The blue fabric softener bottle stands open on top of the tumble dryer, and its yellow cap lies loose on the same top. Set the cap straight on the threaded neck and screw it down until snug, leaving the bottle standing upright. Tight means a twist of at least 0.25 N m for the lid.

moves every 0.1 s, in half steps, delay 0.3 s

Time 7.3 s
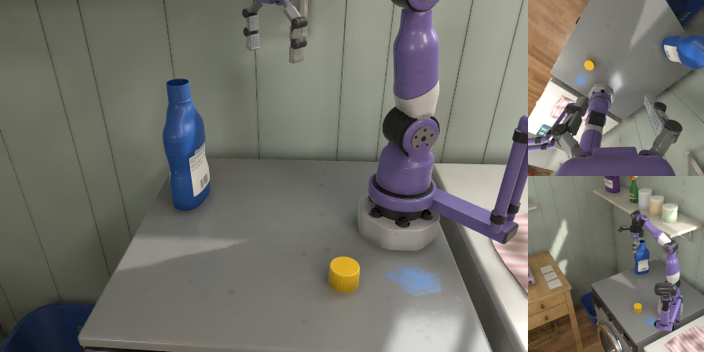C530 R504544408500600500436500577082

hold
R496506504500504504500
R489516507497510510500
R481528512494516518500
R474534518494520524500
R474536522494522526500
R472536524494522528500
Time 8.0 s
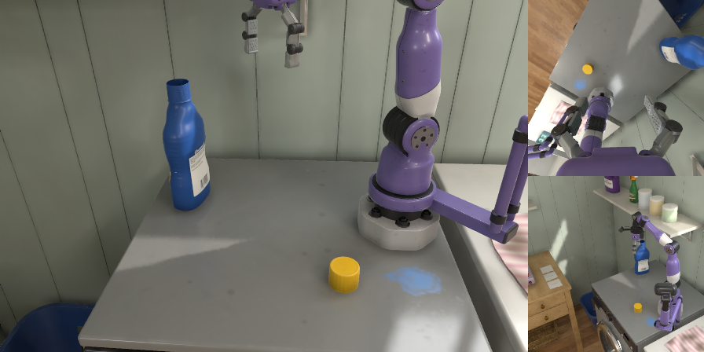C530 R503547409495600499440498580082

R472534528494524528500
R471532530494524528500
R471530534493522530500
R471528536493522530500
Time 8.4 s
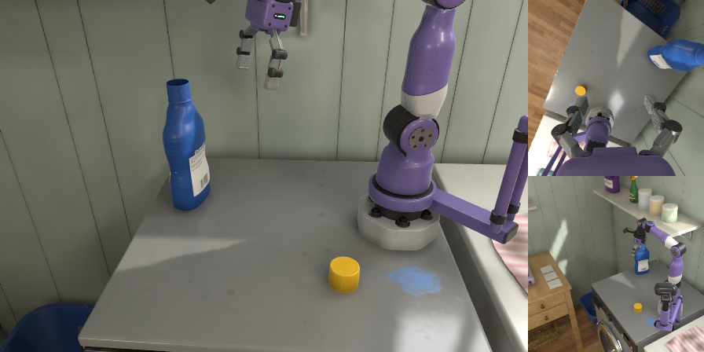C530 R497554413478597496453493588082

R471526538496524528500
R472522540498524528500
R472518544498524528500
R472514546497522530500
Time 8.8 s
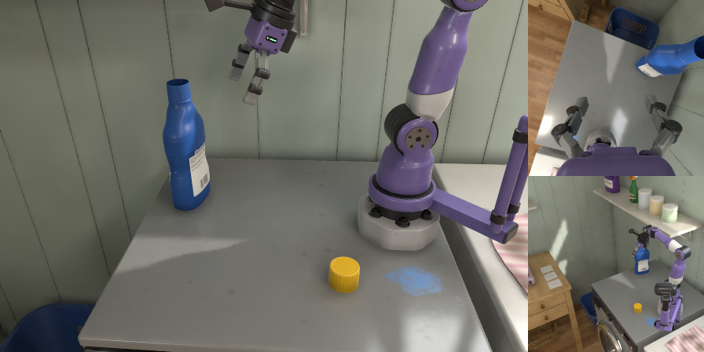C530 R491561420457590496471490595082

R474512548497522530500
R476508548497522530500
R476502548499522530500
R476498550499522530500
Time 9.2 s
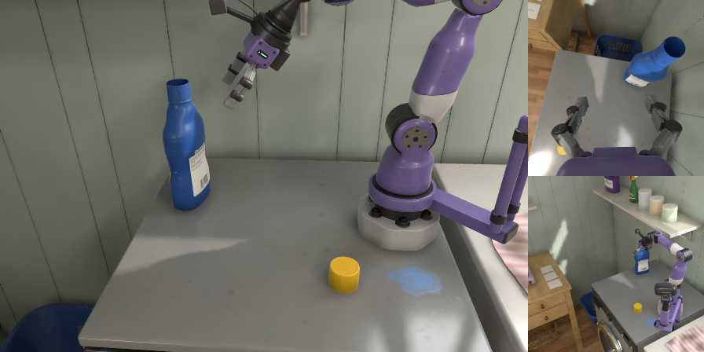C530 R484566430437577504492489599082

R475496552499522530500
R475494552499522530500
R474492546498520528500
R475494538498516526500
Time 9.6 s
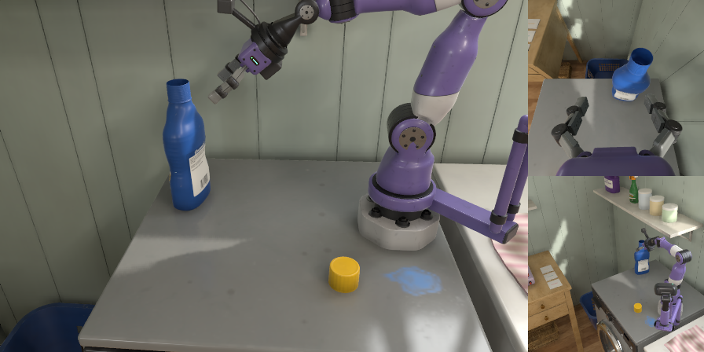C530 R478567441423562514511491599082

R478498528496512522500
R481502516497508516500
R487502507499504510500
hold
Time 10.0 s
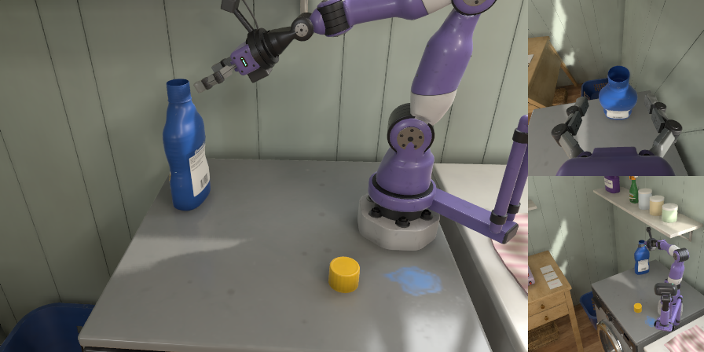C530 R473566450414546524525497597082

hold
R496502502
R482508504
R467514509500500500486
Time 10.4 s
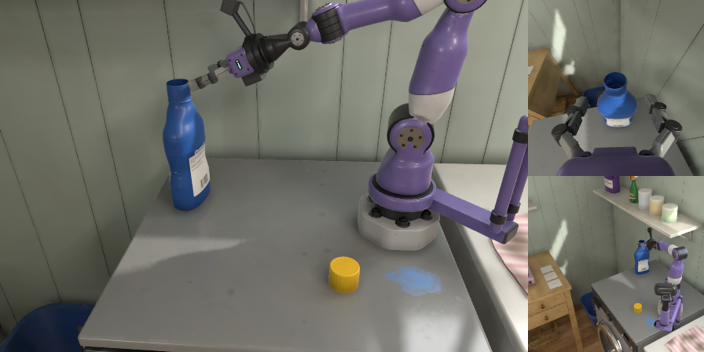C530 R471566452412541525528500596082

R459520513
R457522512
R467518509
R477510506
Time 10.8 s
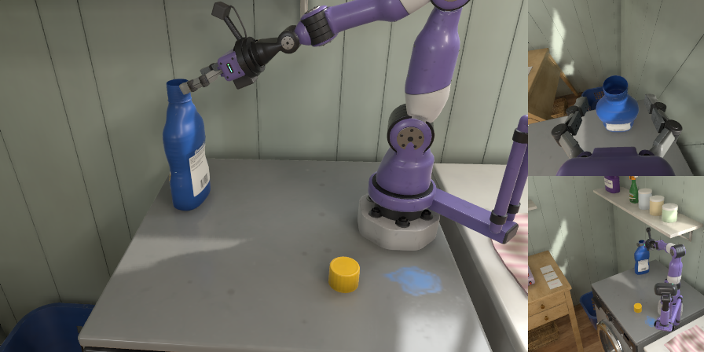C530 R465568453412541525528500596082

R488504503500500500460
R496502502500500500460
R498502500500500500460
R500502500500500500490
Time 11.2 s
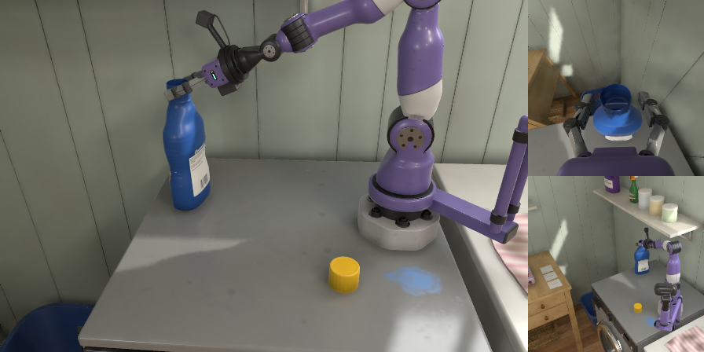C530 R459571455412541526528500596065

R500502500500500500490
R500502500498500500490
hold
hold
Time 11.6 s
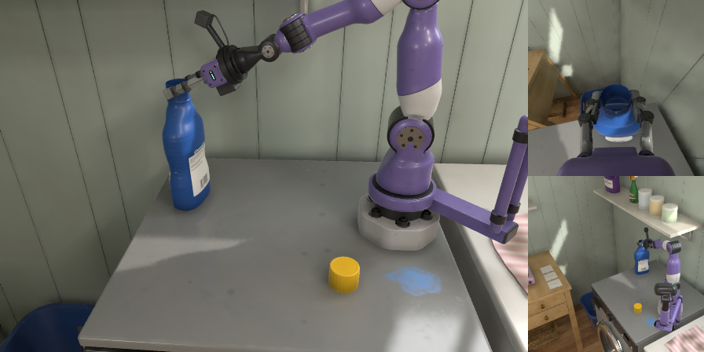C530 R458571455412541526528500596043

hold
hold
R500498498
R500494496500498500500
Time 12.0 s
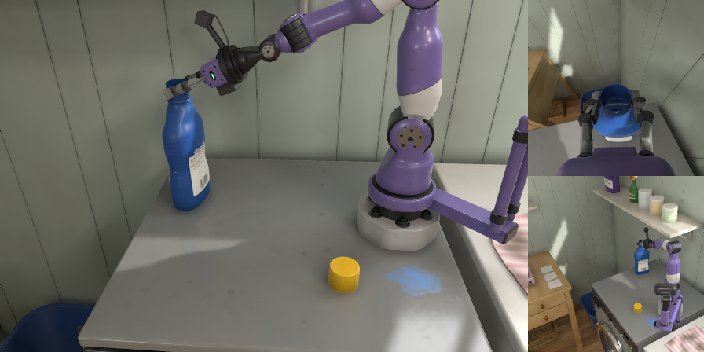C530 R459571455412541526528500596043

R505492486500496500500
R510490475498494500500
R513490463500492502500
R514492457502488504500
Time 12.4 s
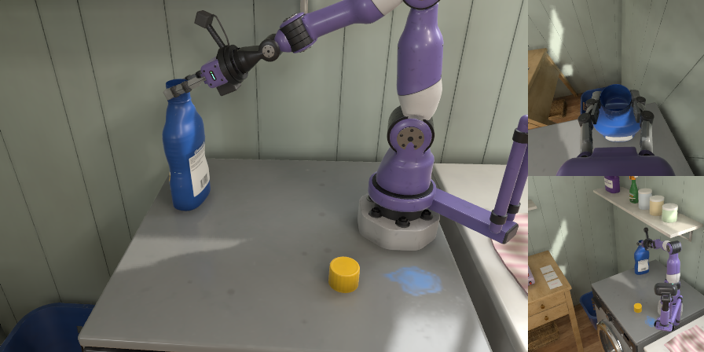C530 R459571454412541525527499596043

R518490451500486502500
R521490448500486500500
R520494450500488502500
R518498453500488502500
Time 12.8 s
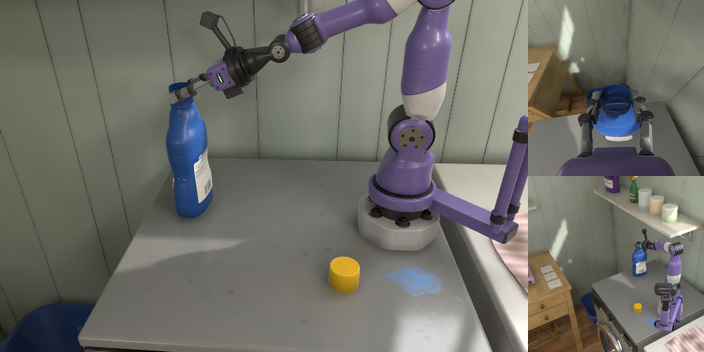C530 R462571446411541518520500598043

R513498461500488502500
R511500471500490502500
R506502482
R503508492500498500524
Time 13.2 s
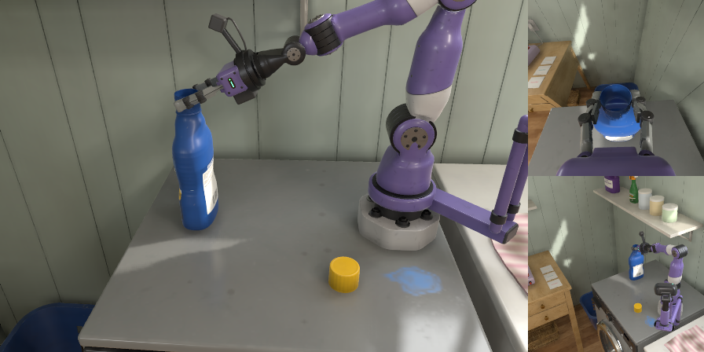C530 R466570436410541511512500599043

R500504498
hold
hold
hold
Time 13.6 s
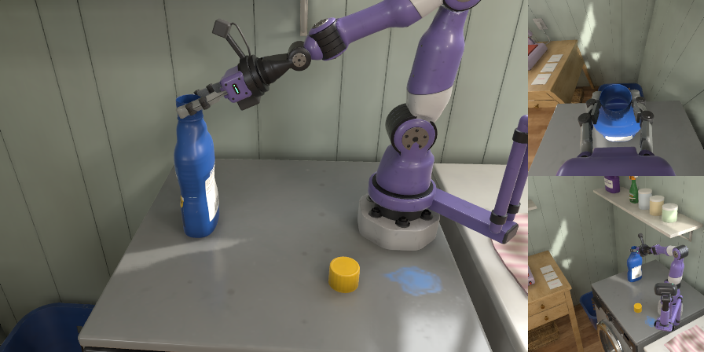C530 R467571432409540506507500600043

hold
hold
hold
hold
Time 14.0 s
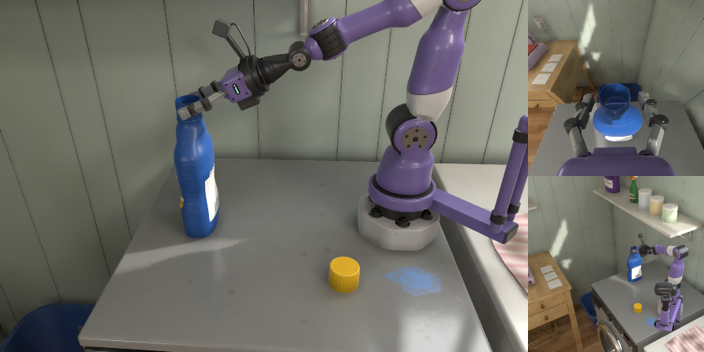C530 R467571432409540506507500600067

hold
R519496494505496492515
R539492485508492483500
R556494475510486477500
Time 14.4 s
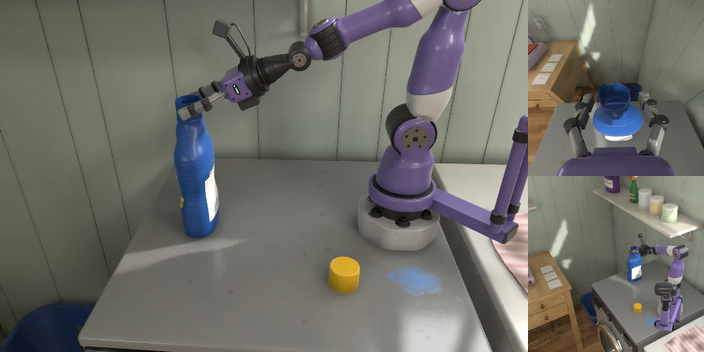C530 R467571432409541506507500600067

R567502466510482473500
R570512460509480471500
R568522456507478468500
R564530453507478468500
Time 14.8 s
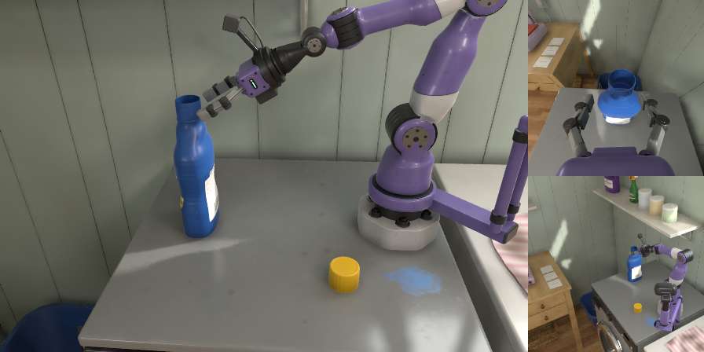C530 R477570428415552503499494600073

R560534453507478470500
R558536455505476470500
R556538455505474470500
R554540452505474470500
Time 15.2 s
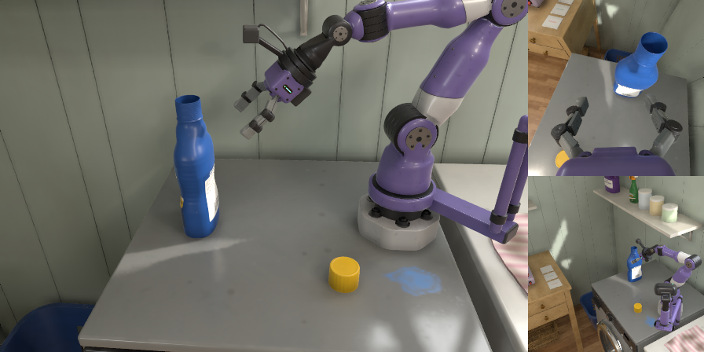C530 R492575419428569494482490598082

R554542452505476470500
R554542454504476472500
R552544456506474472500
R552546456508474473500
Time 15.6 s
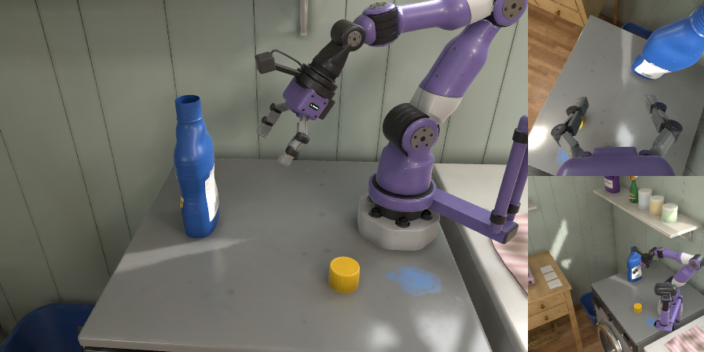C530 R504584409446583486462492592082

R552546456508476473500
R550548458510476473500
R550550460512476473500
R549552464514476475500
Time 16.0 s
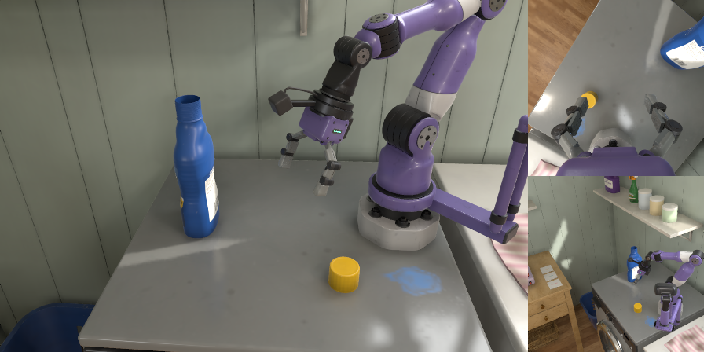C530 R515593400467593483445495583082

R545554468516476477500
R538552473516478479500
R530548478513480483500
R519540488511484487500
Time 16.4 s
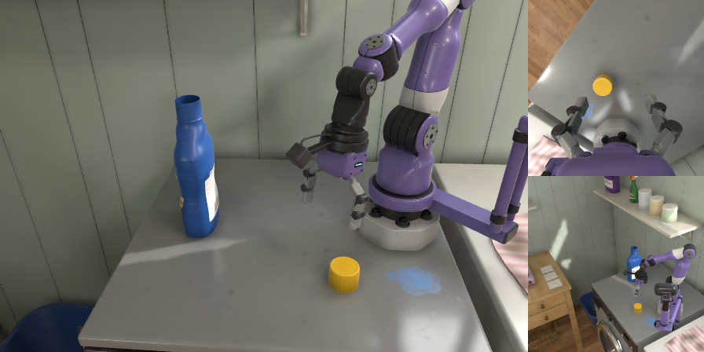C530 R526605392487599490431498572082

R508528495507490491500
R504514498
hold
hold
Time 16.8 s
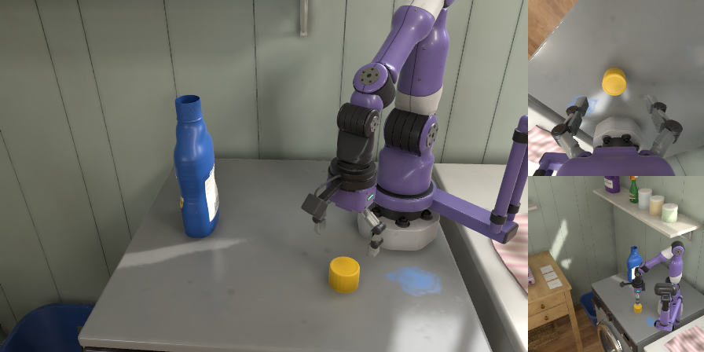C530 R531614388499600500422500562082

hold
R500522500500492500500
R502542500500484500489
R502552500500480500500
R502554500500480500500
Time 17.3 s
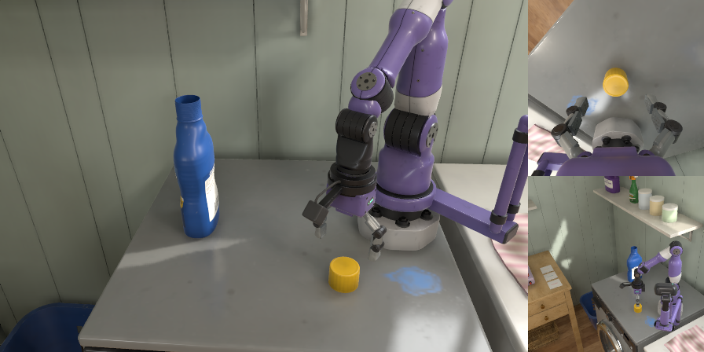C530 R532615388500600500421500562082

R502544500500484500500
R500528500500488502500
R500514500500494502460
R500506500500498500460
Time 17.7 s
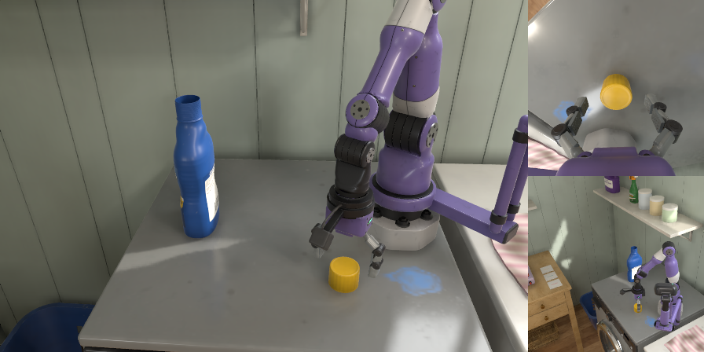C530 R532626388501600500414500551082

R500500500500500500460
R500500500500500500490
R500500500500500500490
R500500500500500500490
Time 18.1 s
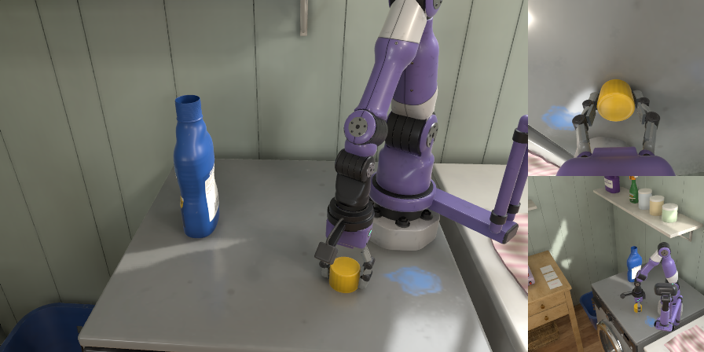C530 R532630388500600500411500546049

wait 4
R496478502498492500500
R492452503498482502500
R483432507498474504500
R475422512498468504500
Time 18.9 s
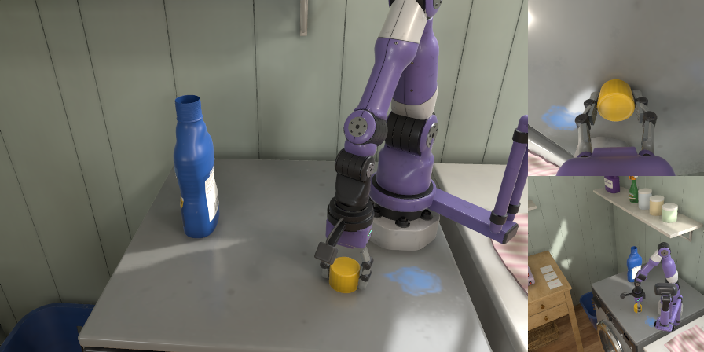C530 R532630388500600500411500545049

R466420517500466504500
R460422521502464504500
R456426524502464504500
R452426526501466506500
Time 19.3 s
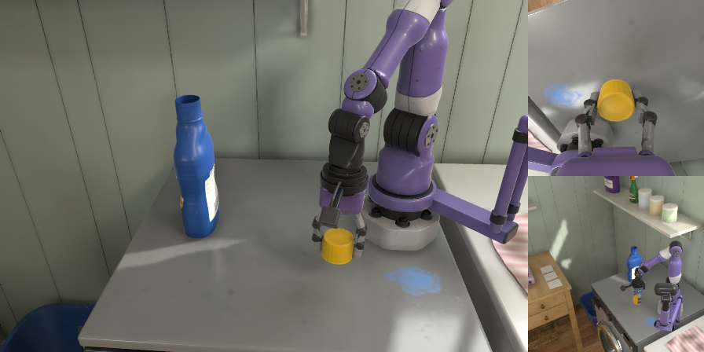C530 R528614390498600497403499525049

R452428526501466506500
R450430526501464506500
R447432528503464506500
R445434529505466506500
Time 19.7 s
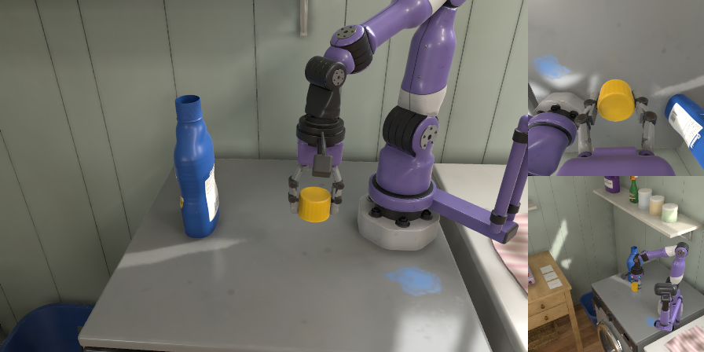C530 R518598395495600496400495499049

R445434529505466506500
R443436531503466506500
R441438533505466506500
R441442537505466508500
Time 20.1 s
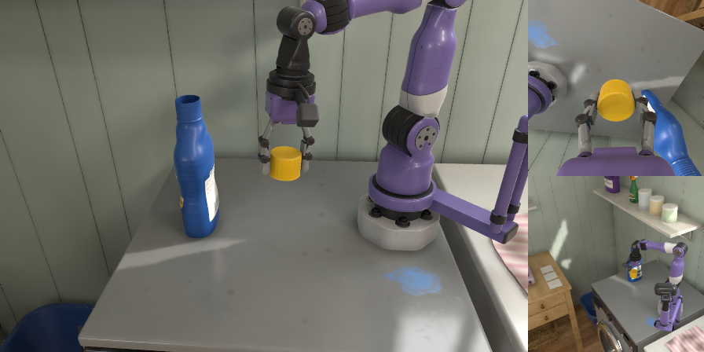C530 R506582401492600496404491473049

R438446539505464508500
R436452541507466507500
R440462541507470507500
R446472540505474506500
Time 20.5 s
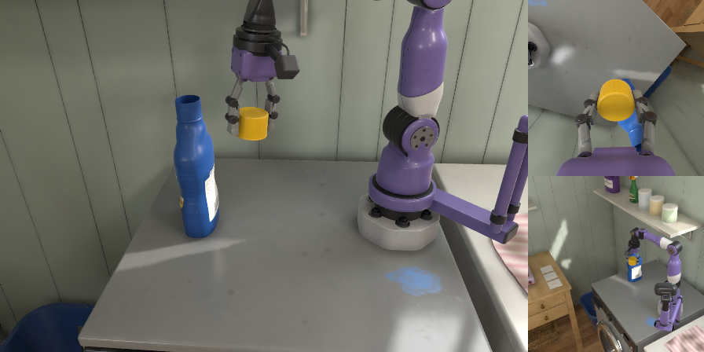C530 R494569409488599497415488449049

R457484534506480504500
R470492527504486502500
R485496517502492502500
hold
